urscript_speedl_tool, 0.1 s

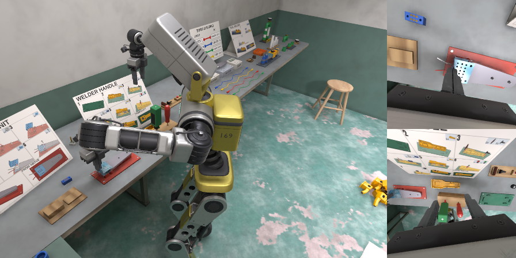R -241 565 1166, 0 100 0, 33 0 94, 62. L -371 816 790, -1 100 0, 58 1 81, 0. Base. Camera 883, 3 59 80, 100 -6 0

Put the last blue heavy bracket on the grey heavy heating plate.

speedl(in_tool([0.000, 0.000, 0.000, 0.00, 0.00, 0.00]), a=5) # right
rq_move(112) # right
speedl(in_tool([-0.002, 0.001, 0.024, 0.00, 0.00, 0.00]), a=5) # left
rq_move(248) # left
set_base([0.000, 0.000, 0.00])
